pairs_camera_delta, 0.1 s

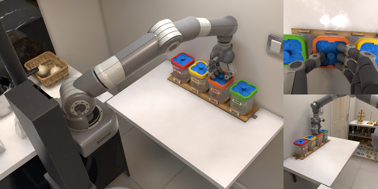R 400 -99 1570, 11 73 67, -68 -44 58, 33, tips 0 -28 175, 30 25 178, 0 28 178, -30 25 178. Camera 1193, -11 -73 -67

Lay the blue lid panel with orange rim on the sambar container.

position x=-1 y=-9 z=-8 grip=-1 thumb thumb_x=+0 thumb_y=+0 thumb_z=+1 index index_x=+0 index_y=+1 index_z=+0 middle middle_x=+0 middle_y=-1 middle_z=+0 ring ring_x=+0 ring_y=+1 ring_z=+0
